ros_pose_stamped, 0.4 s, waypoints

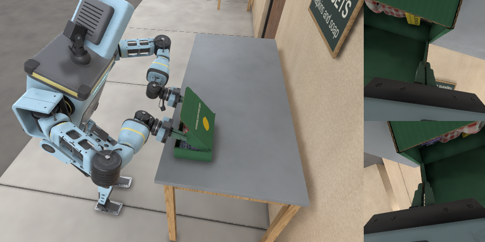R 581 -117 147, 95 -4 -32, 6 100 6, 4. L 579 122 150, 95 5 -29, -6 100 -4, 2. Base. Camera 692 -819 973, -12 69 -71, 99 17 0
right_pose: {position: {x: 0.5806, y: -0.1174, z: 0.1472}, orientation: {x: 0.042, y: 0.811, z: 0.009, w: 0.583}}
right_gripper: {position: 0.0042}
left_pose: {position: {x: 0.5785, y: 0.1221, z: 0.1503}, orientation: {x: -0.039, y: 0.803, z: 0.001, w: 0.594}}
left_gripper: {position: 0.0017}
base: {forward: 0.0000, left: 0.0000, turn_left: 0.000}

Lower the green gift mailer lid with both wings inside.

right_pose: {position: {x: 0.5744, y: -0.1164, z: 0.1312}, orientation: {x: 0.044, y: 0.792, z: 0.009, w: 0.609}}
right_gripper: {position: 0.0065}
left_pose: {position: {x: 0.5703, y: 0.1227, z: 0.1323}, orientation: {x: -0.045, y: 0.791, z: -0.004, w: 0.610}}
left_gripper: {position: 0.0000}
base: {forward: -0.0003, left: 0.0000, turn_left: 0.000}
